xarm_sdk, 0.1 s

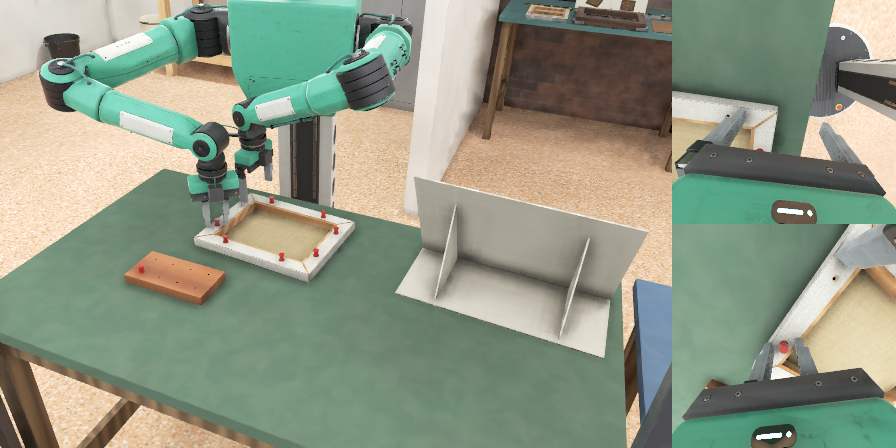R 471 -122 36, 0 0 -100, -44 90 0, 32. L 292 -69 39, -4 1 -100, -95 32 5, 110. Base. Camera 1605 290 784, -84 -9 -54, -13 99 3
right.set_servo_cartesian([471.1, -122.4, 36.1, 180.0, 0.1, -154.0])
right.set_gripper_position(245)
left.set_servo_cartesian([292.3, -69.4, 38.8, 177.4, -0.1, -108.8])
left.set_gripper_position(850)
base.move(0.0, 0.0, 0.0)

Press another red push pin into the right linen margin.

right.set_servo_cartesian([471.9, -122.6, 44.9, 180.0, 0.1, -154.0])
left.set_servo_cartesian([297.1, -63.5, 69.9, 176.2, -0.1, -108.8])
base.move(0.1, 0.0, 0.0)
